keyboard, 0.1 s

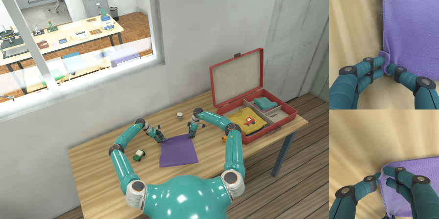R 77 1299 1130, -26 97 0, 5 1 -100, 0, tips 0 -9 144, 12 7 145, -12 9 145. L -134 1306 1112, 57 82 3, 6 0 -100, 3, tips 0 13 144, 12 -7 146, -12 -7 145. Base. Camera 1334, -6 67 74, 100 9 0

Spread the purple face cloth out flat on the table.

R> d1 w1 z42 thumb 0 -2 0 index 0 3 0 middle 0 2 0 L> a1 w2 z39 thumb 0 2 0 index 0 -3 -1 middle 0 -3 0
